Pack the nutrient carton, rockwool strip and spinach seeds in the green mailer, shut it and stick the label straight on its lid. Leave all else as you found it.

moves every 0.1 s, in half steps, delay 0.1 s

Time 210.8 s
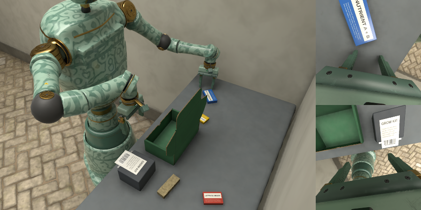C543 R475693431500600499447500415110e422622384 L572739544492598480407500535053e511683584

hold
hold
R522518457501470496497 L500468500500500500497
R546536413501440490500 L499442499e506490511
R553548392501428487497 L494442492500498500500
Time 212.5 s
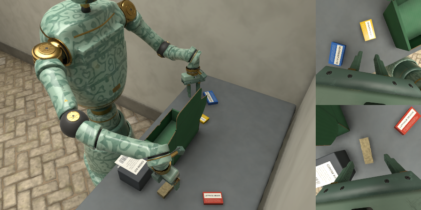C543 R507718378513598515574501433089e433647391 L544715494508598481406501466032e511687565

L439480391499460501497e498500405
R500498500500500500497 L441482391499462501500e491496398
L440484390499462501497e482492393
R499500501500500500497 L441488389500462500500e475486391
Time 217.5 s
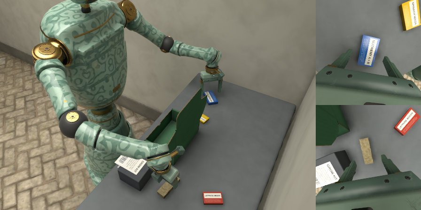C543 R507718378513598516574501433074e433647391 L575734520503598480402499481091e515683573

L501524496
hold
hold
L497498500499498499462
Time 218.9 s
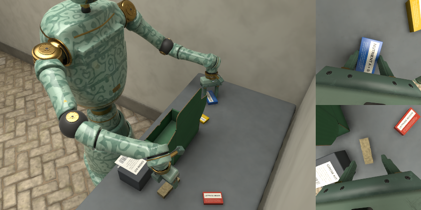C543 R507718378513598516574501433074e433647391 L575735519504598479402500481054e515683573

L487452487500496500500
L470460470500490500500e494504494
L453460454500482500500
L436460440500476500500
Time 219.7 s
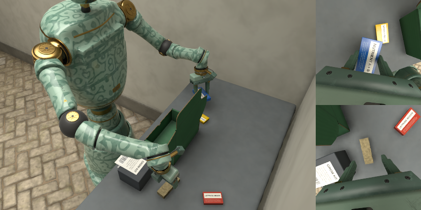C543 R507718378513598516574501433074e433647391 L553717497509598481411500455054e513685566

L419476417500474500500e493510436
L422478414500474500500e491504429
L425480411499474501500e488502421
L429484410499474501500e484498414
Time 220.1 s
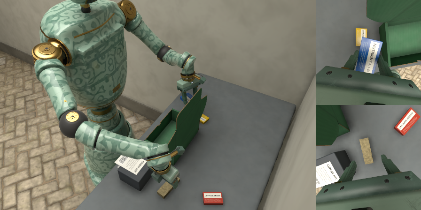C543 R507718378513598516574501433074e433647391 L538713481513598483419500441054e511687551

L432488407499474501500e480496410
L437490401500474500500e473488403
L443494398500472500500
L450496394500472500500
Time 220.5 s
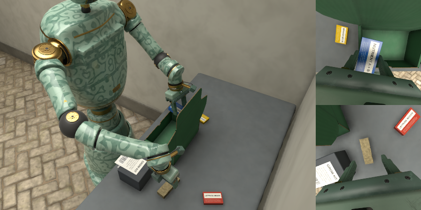C543 R507718378513598516574501433074e433647391 L524711461515598486432500426054e505684531

L458498400499474501500
L477498438497482500500
L491498477
L500500500
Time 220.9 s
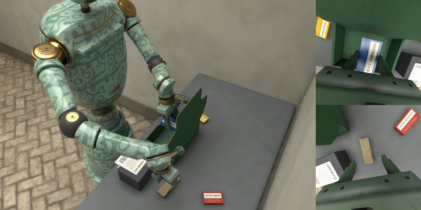C543 R507718378514598516574501433074e433647391 L517711444517598489445500416054e500679518

hold
hold
hold
L501530501
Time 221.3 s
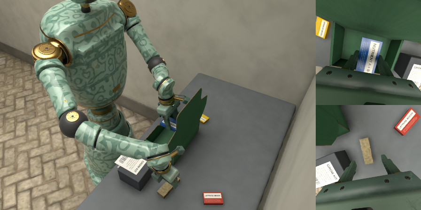C543 R507718378513598516574501433074e433647391 L517711444517598488445499416054e501679518

L501562501
L501576501
L500574500
L499572501
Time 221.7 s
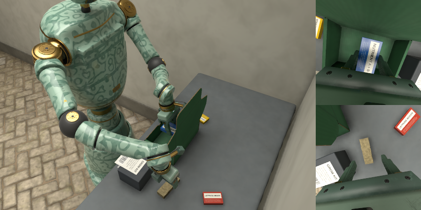C543 R507718378513598516574501433074e433647391 L518725444517598488445500416054e500682521

L499566501
L501552501
L500536500500500500510
L499520501
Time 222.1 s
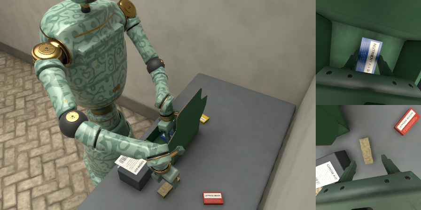C543 R507718378513598516574501433074e433647391 L518737444517598489445500416064e499683521

hold
hold
hold
hold
R501530510499502499500 L500450500
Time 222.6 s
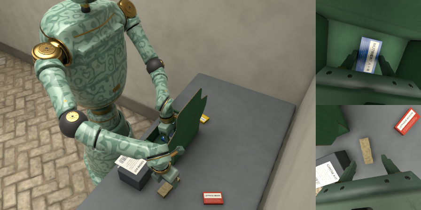C543 R507718378513598516574501433074e433647391 L517738444517598489445500416064e498683521

R504562518 L500402500e514488497
R506576523 L500382500
R506572520 L501388501
R506558514500502500500 L499428501
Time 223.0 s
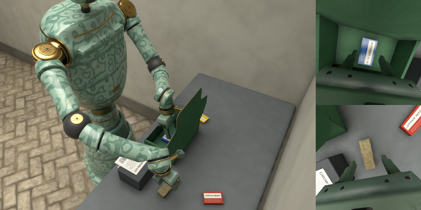C543 R509732382514598515574500433074e436655395 L518716444517598488445499416064e500681520

R503542508500502500460 L499472501
R503522506500500500460
R501506501500500500460
hold
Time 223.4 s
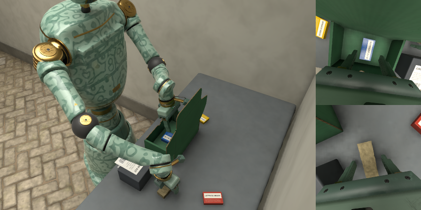C543 R509738383514598516574500432074e439658399 L518713444517598488445500416064e500680519

hold
R499498501499500499466
hold
hold
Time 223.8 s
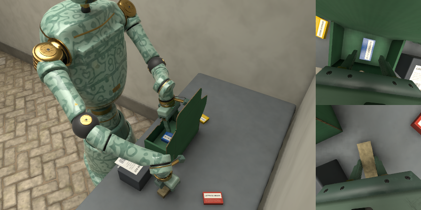C543 R509738383514598515573500432033e438658398 L518713444517598489445500416064e500680519

R500500500
hold
hold
R499464501500500500497 L521498535500506500505
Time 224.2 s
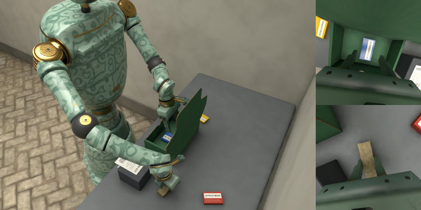C543 R509738383514598515573500432032e438658398 L517713444517598489445500416064e500680519

R497432500500500500496 L543498570500510500509
R489428500500504500509e470456462 L558498586500512500500
R477442500501512501497e462460465 L563500585500510500503
R452436497501524501500 L568502582500508500500
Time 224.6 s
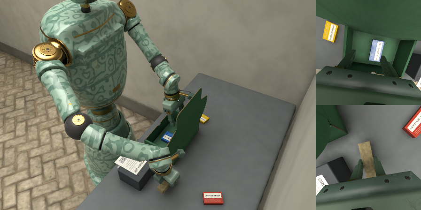C543 R508726383515598514572499431031e431650391 L527713458516598487439499420076e507684533

R431424499501534501500 L568506579500508500504
R421416515500542500496 L571506579500508500500
R427418534501548501509 L573510577500508500504
R442426555501552501497 L574518573500508500500
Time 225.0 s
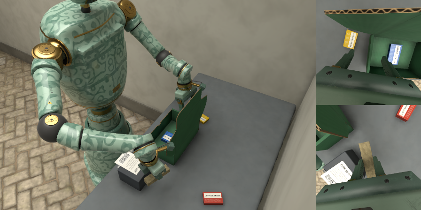C543 R494711385518598509551499414028e411639382 L542714474515598486435499424084e513685548

R459438572501554501496 L570524563501508499500
R479452592501556501509 L544516541
R496468606501558501497
R518486613501558501500 L500500500500500500500
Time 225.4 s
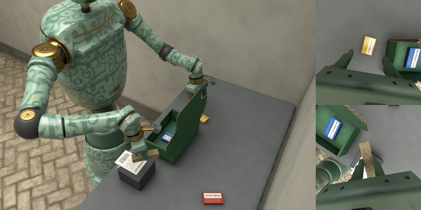C543 R487699401521598502513499401027e409633381 L554718485515598485431500427084e515684555

R534504607501558501509
R553524597503558500500 L500500500
R565540585501558499500
R572556563500554500500
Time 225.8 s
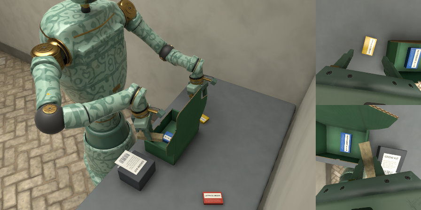C543 R498703425519598493466499406028e430634387 L554718485515598486431500427084e515684555

R572562546500550500500
R548542525500532497500
hold
hold
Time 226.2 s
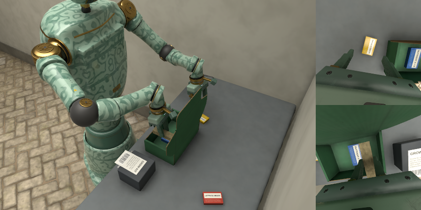C543 R508711431517598488445499417028e443639395 L554718485515598486431500427084e515684555

hold
R500500500
hold
hold
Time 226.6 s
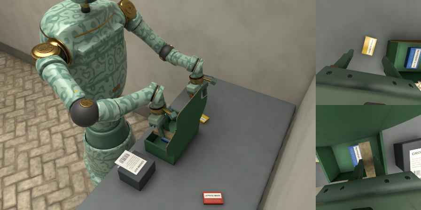C543 R508711431517598488445499417028e443639395 L554718485515598485431500427084e515684555

hold
hold
R500530494500502500500
R499560490500504500500
R497574492e499538510
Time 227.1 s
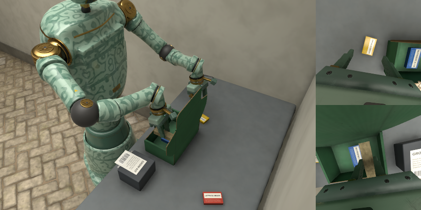C543 R508716430517598488444499417028e443643396 L553718485515598485431500427084e515684555

R499572496
R499568499
R499560501
R499550501
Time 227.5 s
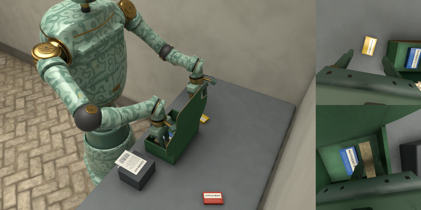C543 R508731429517598488443499418028e443651399 L553718485515598485431500427084e515684555

R499536501500500500517
R499518501
R500508500
hold
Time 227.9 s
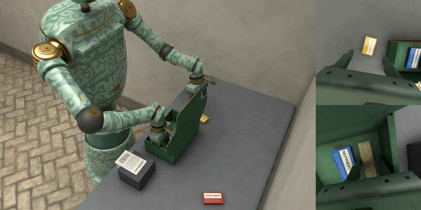C543 R508737429516598488443499418045e443654400 L553718485515598485431500427084e515684555

hold
hold
R497450500 L504532493500502500500
R499402499 L508566486500504500500
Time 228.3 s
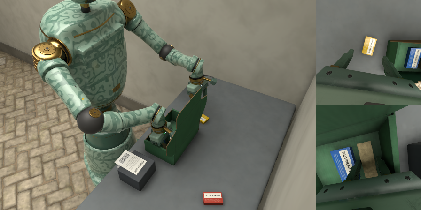C543 R508734429517598488443499418045e443652399 L554720485515598485431500428084e514684555

R501380499 L510578484500504500500
R500388500 L510574484500504500500
R499428501 L508562489
R499472501 L507544493499502499462
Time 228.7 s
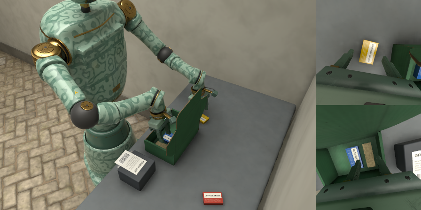C543 R508713429517598488443500418045e442640395 L556736481514598486429500430084e512686551

L503522497
R500498500
L499500499
L500500500
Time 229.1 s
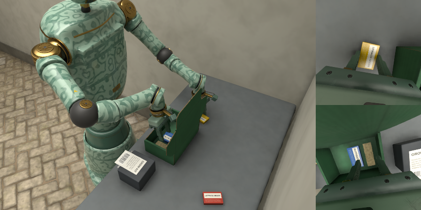C543 R508712429517598488443499418045e442640395 L556739481514598485429500430047e511686551

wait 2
R486478458503472492500 L499466501
R473456417504444482500e392486436 L497436503
R466448401504432476500e370484436 L492434503
R470452411504430476500 L482454510500498500500
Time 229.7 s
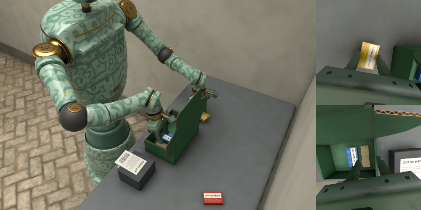C543 R504706415529596497472506404045e425638385 L556729481514598485429500430047e513685552

R478454420504428476500 L463460523500494500500
R484458431503428477500 L445456530500492500500
R488460441503428477500 L441454523500492500500
R496464451504428476500 L445454507501492501500
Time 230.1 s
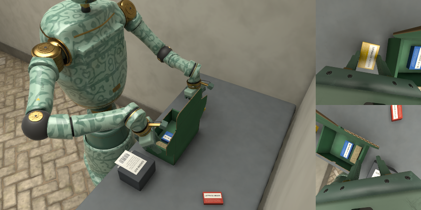C543 R500697402540590516519509402045e406637381 L547721486515598485432500427047e511687558

R507468459504430476500 L453456488501490501500
R515472467504430479500 L459458465501490501500
R525474477504430479500 L457464432501488501500
R530476484504436479500 L456472405500486500500e495486402
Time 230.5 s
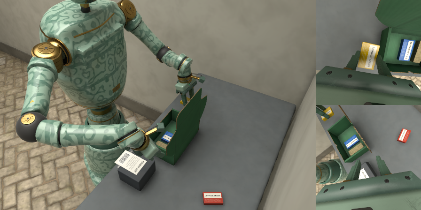C543 R501691393539583541566506425045e410640382 L538712481516598487437500422047e512686550

R521486493501460484500 L451488390500488500500e480488395
R507494499 L449502396500488500500
L466504435
L486502477
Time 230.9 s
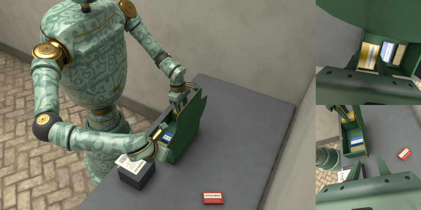C543 R505688392535579551582500443045e416641383 L527711459517598489445501417047e507683531

hold
hold
hold
hold
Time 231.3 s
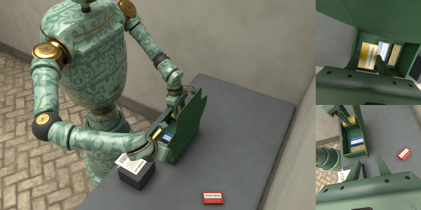C543 R505688392535579551582500443045e416641383 L527711459517598489445500417047e507683531

hold
hold
L500498503
hold
hold
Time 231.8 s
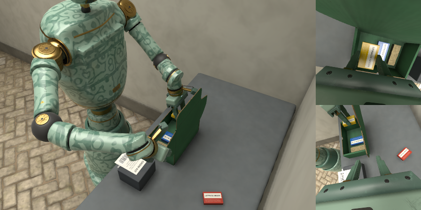C543 R505688392535579551582500443045e416641383 L527711459517598488445500417047e507683531

hold
L500530500
L500562500
L500576500
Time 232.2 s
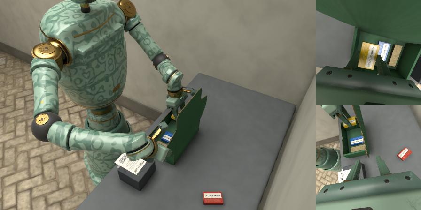C543 R505688392535579550582500443045e416641383 L527717459517598489445500417047e506685533

L499574501
L499570501
L499566501
L500552500
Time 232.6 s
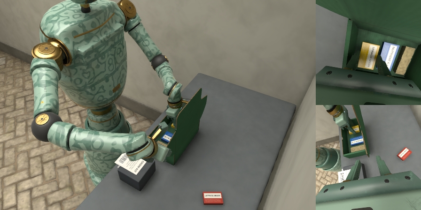C543 R505688392535579550582500443045e416641383 L527734459517598489445500417047e504687535

L500536500500500500510
L499518501
hold
hold
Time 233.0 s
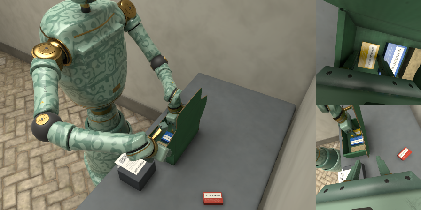C543 R505688392535579550582500443045e416641383 L527738459517598489445500417057e503688535

hold
hold
L500454500
L501408501
L501390501
